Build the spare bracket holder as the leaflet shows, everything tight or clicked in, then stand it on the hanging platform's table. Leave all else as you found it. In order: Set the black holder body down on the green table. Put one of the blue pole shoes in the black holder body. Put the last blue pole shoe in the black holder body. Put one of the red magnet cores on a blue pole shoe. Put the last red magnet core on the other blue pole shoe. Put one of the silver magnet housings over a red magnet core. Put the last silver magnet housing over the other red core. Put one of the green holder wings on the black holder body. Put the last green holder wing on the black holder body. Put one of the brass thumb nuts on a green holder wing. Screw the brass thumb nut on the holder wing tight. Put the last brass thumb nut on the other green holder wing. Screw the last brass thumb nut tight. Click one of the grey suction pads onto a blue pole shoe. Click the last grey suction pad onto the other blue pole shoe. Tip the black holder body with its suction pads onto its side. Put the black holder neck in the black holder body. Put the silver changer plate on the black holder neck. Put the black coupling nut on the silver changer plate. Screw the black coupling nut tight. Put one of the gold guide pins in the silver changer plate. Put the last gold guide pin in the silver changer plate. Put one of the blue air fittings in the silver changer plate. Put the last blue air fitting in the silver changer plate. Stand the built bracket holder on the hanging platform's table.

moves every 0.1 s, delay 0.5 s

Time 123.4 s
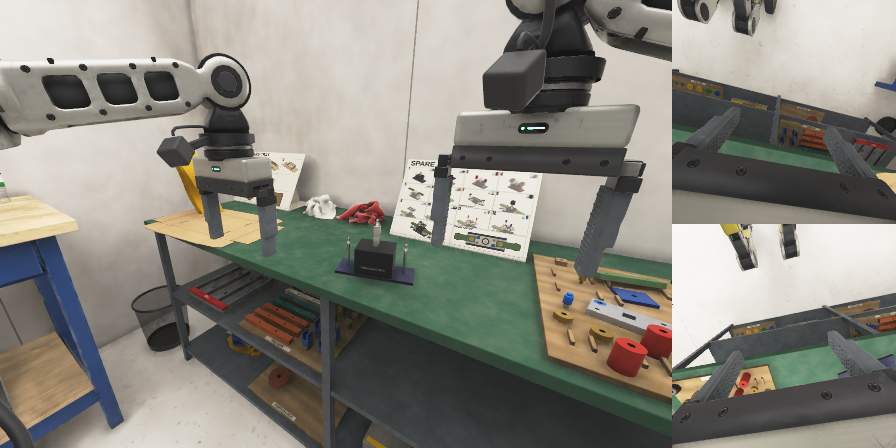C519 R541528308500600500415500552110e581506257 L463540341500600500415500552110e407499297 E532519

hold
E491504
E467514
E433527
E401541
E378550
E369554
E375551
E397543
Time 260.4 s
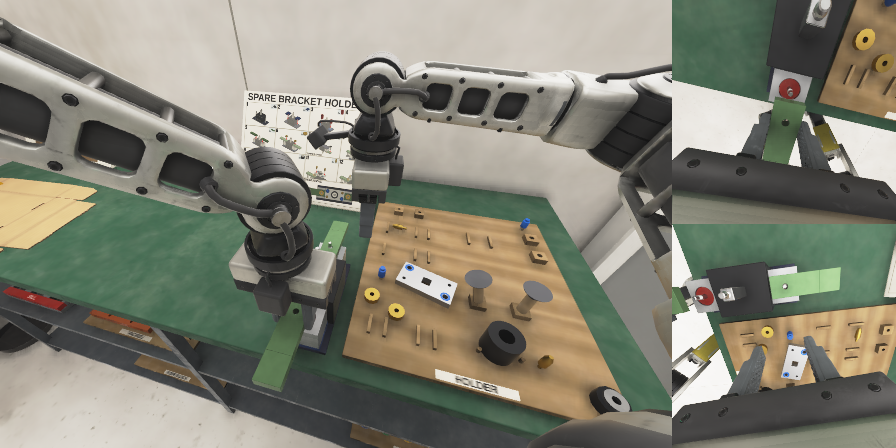C540 R513574336501600500514500599052e582524317 L485587298500600500597500476035e433490271 E480540

L504506514
L504507513
L503506508
hold
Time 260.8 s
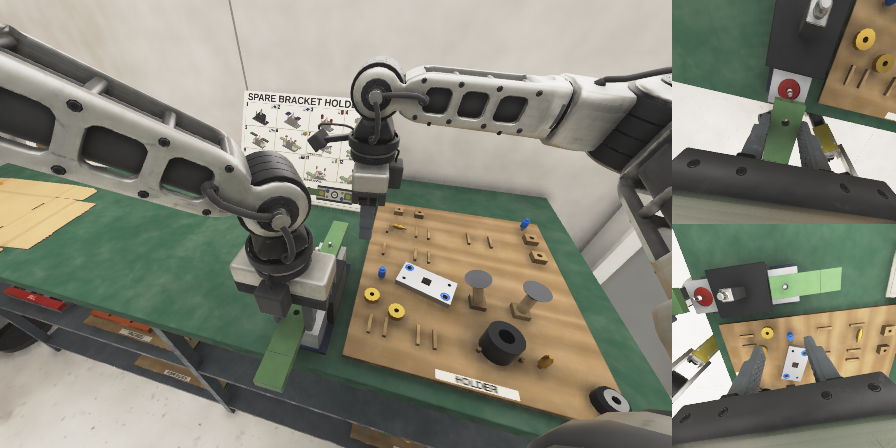C540 R513574336501600500514500599052e582524318 L486588300500600501597500476035e433491271 E480540

hold
hold
hold
hold
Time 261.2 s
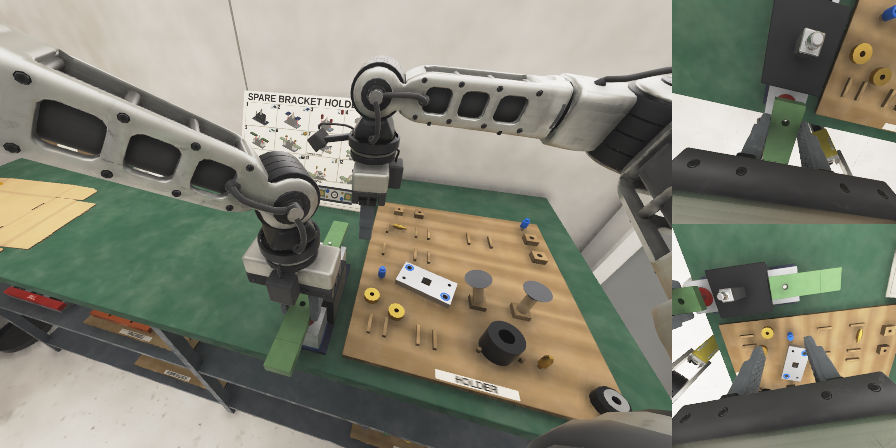C540 R513574336501600500514500599052e582524317 L487590304500600500597500476035e435495274 E480540

L500499500
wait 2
L501500500
L501503501499501500500
L500505501
L500505500
L500504500
L500504500
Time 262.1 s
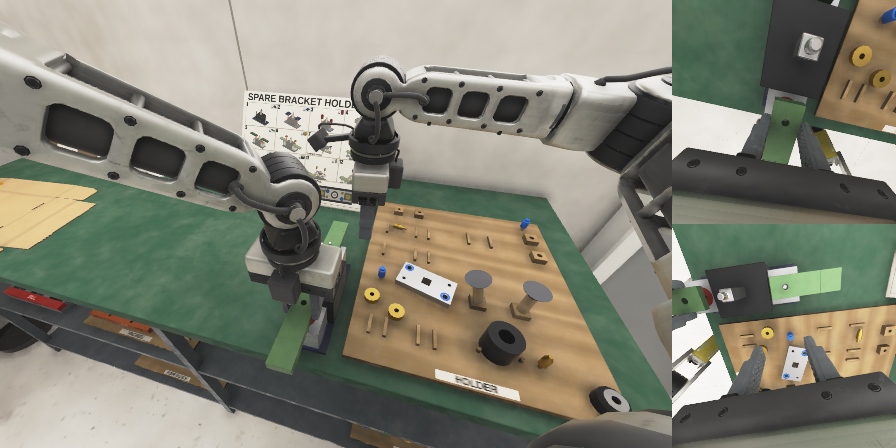C540 R513574336500600500514500599052e582524317 L487590304500600500597500476035e435495274 E480540

L500505500
L500505500
L500506500
L500505500
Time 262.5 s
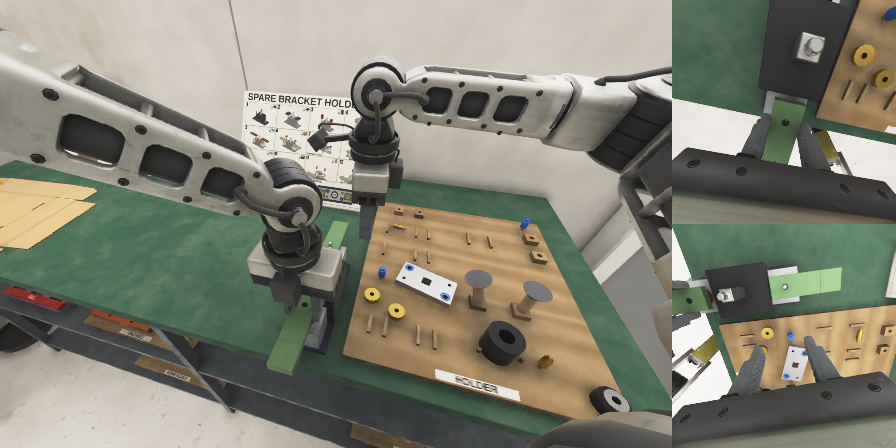C540 R513574336500600500514500599052e582524317 L487593304500600500597500475035e435496275 E480540

L500504499
L500505499
L500507499
L500500500500500500500
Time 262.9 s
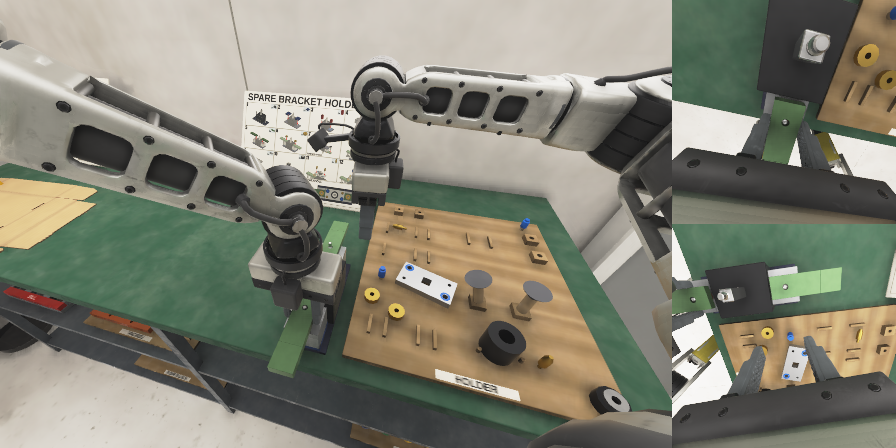C540 R513574336501600500514500599052e582524317 L487595304500600500597500475035e436497276 E480540

hold
hold
hold
hold
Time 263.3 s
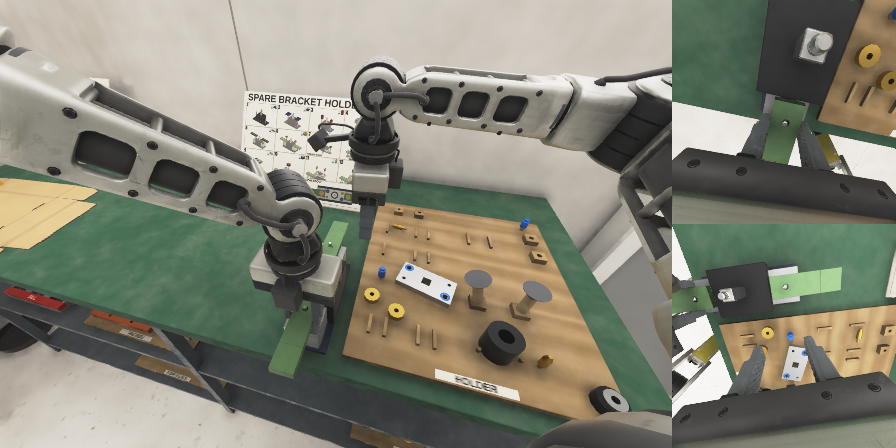C540 R513574336500600500514500599052e582524318 L487595305500600501597500475035e436498276 E480540

hold
L500500499499500500500
L500499499
L500498499
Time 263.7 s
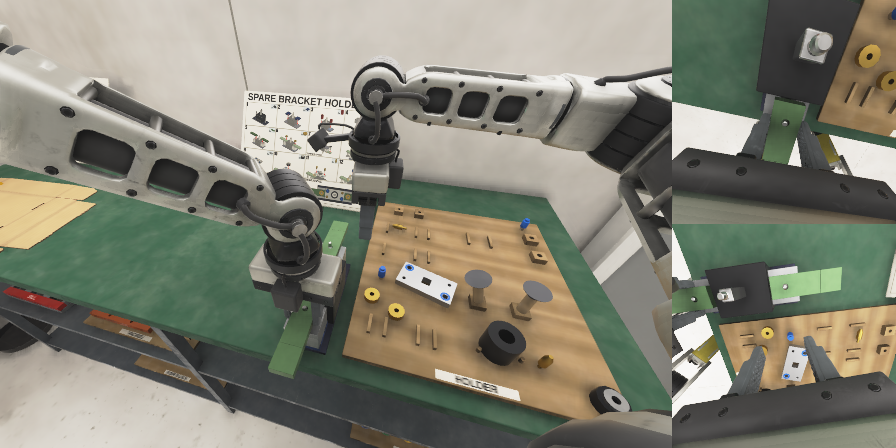C540 R513574336500600500514500599052e582524317 L487595304500600501597500475035e436497276 E480540

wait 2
L500501499
L500503499
L500505499
L500508499
L500500500500500500500
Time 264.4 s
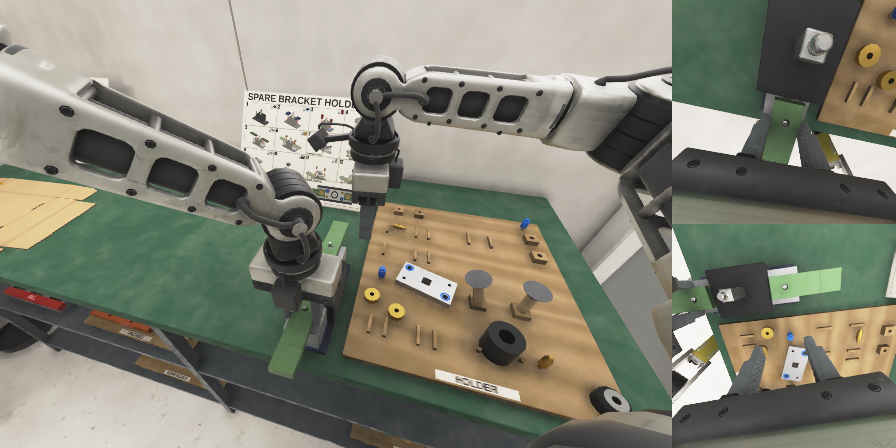C540 R513574336500600500514500599052e582524317 L487595304500600500597500475035e436497276 E480540

L500500500499500500500
hold
hold
hold
hold
